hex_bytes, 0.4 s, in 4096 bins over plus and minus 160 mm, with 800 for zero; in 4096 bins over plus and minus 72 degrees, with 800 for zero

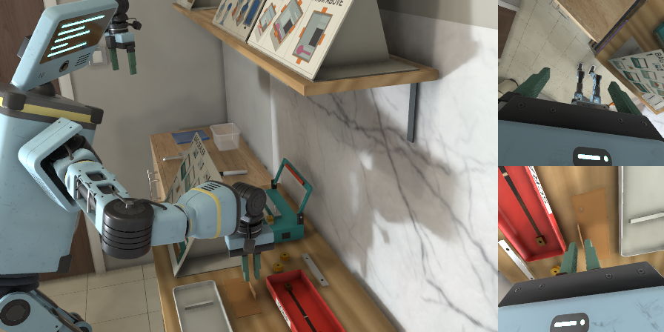R -33 740 1101, 0 100 0, -97 0 -25, 15. L -444 343 1774, 0 100 0, 67 0 -75, 110. Base. Camera 799, -2 38 93, 100 5 0

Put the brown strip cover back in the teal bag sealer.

7F88138DE8037FA807DBF800800800800800800000800800800
